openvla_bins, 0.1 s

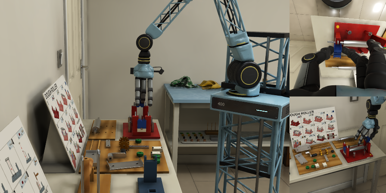R -12 9 1838, -4 98 19, 8 20 -98, 20, tips 0 -23 175, 30 96 176, 0 20 177, -30 95 176. Base. Camera 1404, 2 -98 -21

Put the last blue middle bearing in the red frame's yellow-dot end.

128 130 128 128 128 128 8 128 128 128 128 128 128 128 128 128 128 128 128 128 128 128
